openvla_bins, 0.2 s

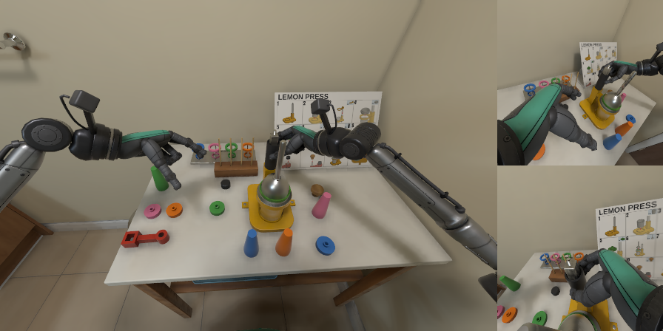R 73 -43 518, -74 43 52, 11 -68 72, 31, tips 16 23 124, 24 68 125, 6 69 125, -10 43 56, -22 41 51. L -136 2 409, 70 64 31, -27 64 -72, 95, tips 15 8 124, 23 -102 125, 6 -102 125, -10 -41 66, -21 -39 60. Base. Camera 523, 1 -73 -68

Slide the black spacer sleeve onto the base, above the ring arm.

128 128 128 128 128 128 46 128 111 132 130 136 130 129 136 131 128 128 128 128 128 128 128 128 128 128 128 128 253 128 128 128 128 128 128 128 128 128 128 128 128 128 128 128 128 128 128
